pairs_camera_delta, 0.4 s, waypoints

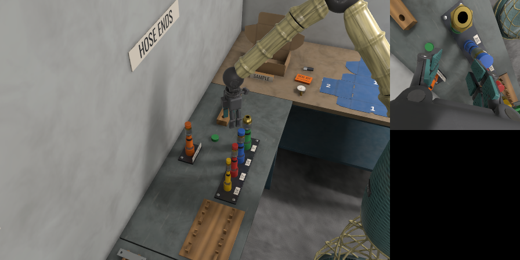R 165 -50 1637, 4 70 72, 30 67 -68, 62. Base. Camera 1388, -4 -69 -72

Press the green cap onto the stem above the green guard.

position x=-49 y=+19 z=+121 rotation rx=+1.2 ry=+19.3 rz=+20.3 | base forward=+0 left=+0 turn_left=+0.0
